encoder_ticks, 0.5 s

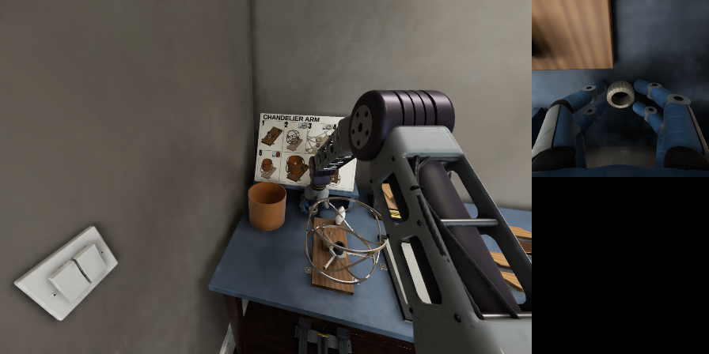R joints -14 54 80 -5 34 -72, 980 162 20, 23 0 -97, -1 100 0, 39, tips 18 -28 147, 18 27 147, -18 27 147, -18 -28 146. Torso joints 416. Base. Camera 296 211 590, 83 20 -53, 23 -97 0
1889,2657,2960,1989,2432,1224,39,18,-28,147,18,27,147,-18,27,147,-18,-28,146,416,0,0,2048

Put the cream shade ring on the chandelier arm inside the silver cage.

1889,2658,2959,1989,2431,1224,26,18,-19,147,18,21,147,-18,21,147,-18,-21,147,416,0,0,2048
